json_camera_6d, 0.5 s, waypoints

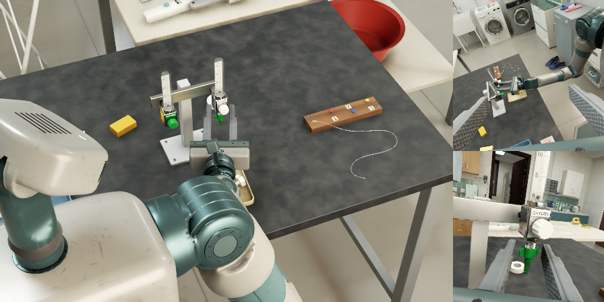R -14 -91 1746, 1 -72 70, 100 0 -1, 42. L -468 -138 1176, 85 23 48, 13 78 -61, 128. Camera 1329, -1 -69 -72
{"right": {"position": [-0.014, -0.091, 1.746], "rotation": [-0.013, -0.699, -0.715, 1.000, -0.003, -0.015], "gripper": 0.042}, "left": {"position": [-0.468, -0.138, 1.176], "rotation": [0.517, -0.579, -0.631, 0.133, 0.782, -0.609], "gripper": 0.128}}

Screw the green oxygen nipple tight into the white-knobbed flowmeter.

{"right": {"position": [-0.014, -0.093, 1.747], "rotation": [-0.006, -0.695, -0.719, 1.000, -0.011, 0.002], "gripper": 0.002}, "left": {"position": [-0.469, -0.138, 1.176], "rotation": [0.517, -0.578, -0.631, 0.133, 0.783, -0.608], "gripper": 0.128}}
